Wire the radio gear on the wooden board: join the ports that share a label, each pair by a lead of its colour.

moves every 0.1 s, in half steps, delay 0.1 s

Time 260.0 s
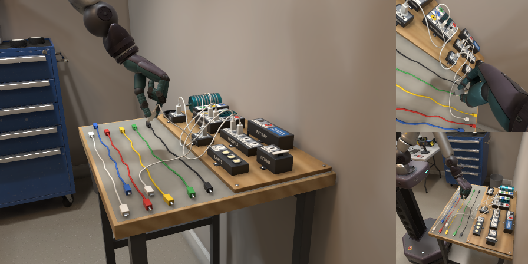C520 R471559465496597477597509523000t502536623i516554625m507545563r490543556l478542551e400431472

R438512566543518515500
R440512568543518515500
R440514570543520513500
R440518572543520513500
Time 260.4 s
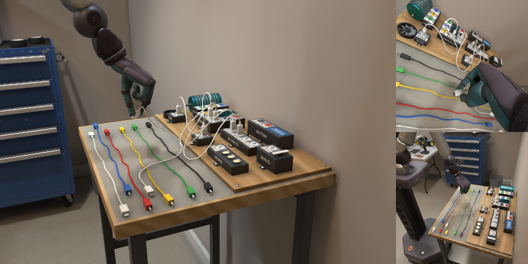C520 R461561477487599501598513515000t502536623i516554625m507545563r490543556l478542551e403427462

R440520574543520513500
R439524576543520511500
R439528578545520511500
R437534582545522509500
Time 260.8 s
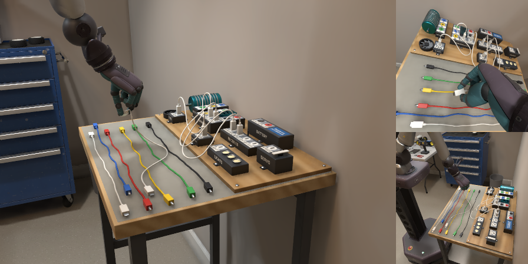C520 R450565492481594529598518507000t502536623i516554625m507545563r490543556l478542551e413429457

R439542586543522509500
R441552588541520508500
R449558581534518506500
R458556567528514504500
